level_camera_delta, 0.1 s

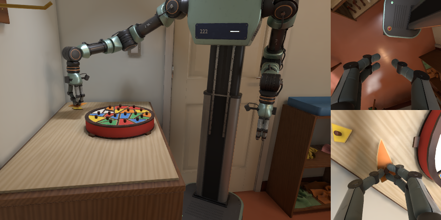R -440 291 1057, -1 100 0, 83 1 -55, 3, tips 0 -11 145, 12 11 147, -12 6 145. L 429 364 874, 0 100 0, 39 0 92, 25, tips 0 21 145, 12 -20 147, -12 -20 147. Base. Camera 382, 1 29 96, 100 -3 0

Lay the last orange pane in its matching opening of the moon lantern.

R554481473500492499497t500505499i500494498m500499499 L500500500500500500499t500500500i500500500m500500500 B500500500
